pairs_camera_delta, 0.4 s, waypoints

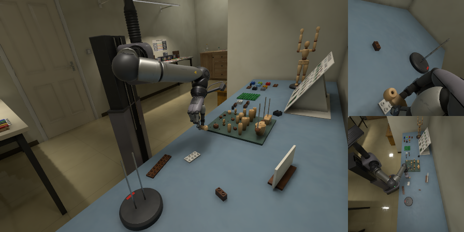R 105 38 636, 23 92 32, -56 39 -73, 6, tips 12 27 105, 13 52 105, 6 38 52, -9 36 47. Base. Camera 1143, -12 -91 -40

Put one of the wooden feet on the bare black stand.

position x=-124 y=+0 z=-123 rotation rx=+0.4 ry=+3.1 rz=+1.8 grip=-6 thumb thumb_x=+2 thumb_y=+16 thumb_z=-5 index index_x=+2 index_y=-13 index_z=-4 middle middle_x=+0 middle_y=+0 middle_z=+0 ring ring_x=+0 ring_y=+0 ring_z=+0 | base forward=+0 left=+0 turn_left=+0.0
